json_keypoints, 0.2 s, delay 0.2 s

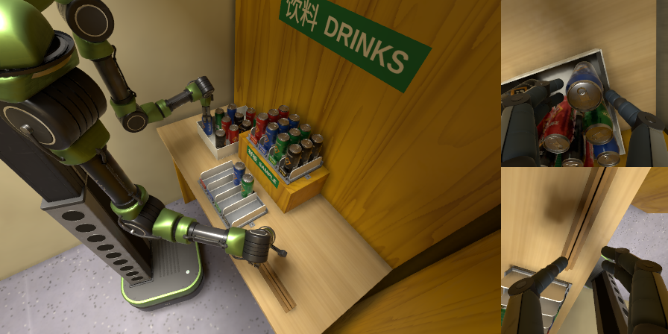R 474 -379 130, 0 -1 -100, -71 -70 1, 49, tips 0 -33 145, 12 32 146, -12 33 146. L 424 422 144, -1 0 -100, 13 99 0, 61, tips 0 40 146, 12 -38 147, -12 -38 147. Base. Camera 293 -662 1010, 23 60 -77, 96 -29 6
{"right": {"points": [474.6, -378.4, 250.4, 498.6, -354.8, 130.2, 449.7, -403.3, 130.6], "thumb": [0.0, -33.4, 145.1], "index": [11.5, 32.5, 146.2], "middle": [-11.5, 32.6, 146.2]}, "left": {"points": [425.1, 421.5, 263.5, 429.9, 462.1, 143.6, 419.0, 381.4, 143.5], "thumb": [0.0, 40.2, 145.9], "index": [11.5, -38.5, 146.6], "middle": [-11.5, -38.2, 146.6]}, "base": [0.0, 0.0, 0.000]}

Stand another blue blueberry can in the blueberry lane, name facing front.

{"right": {"points": [474.7, -378.3, 250.5, 498.8, -354.5, 130.3, 449.5, -403.4, 130.8], "thumb": [0.0, -33.7, 145.2], "index": [11.5, 32.7, 146.1], "middle": [-11.5, 32.9, 146.1]}, "left": {"points": [424.9, 421.6, 251.9, 428.1, 449.8, 132.0, 420.7, 394.0, 131.8], "thumb": [0.0, 28.0, 144.0], "index": [11.5, -28.8, 145.7], "middle": [-11.5, -28.6, 145.7]}, "base": [0.0, 0.1, 0.000]}
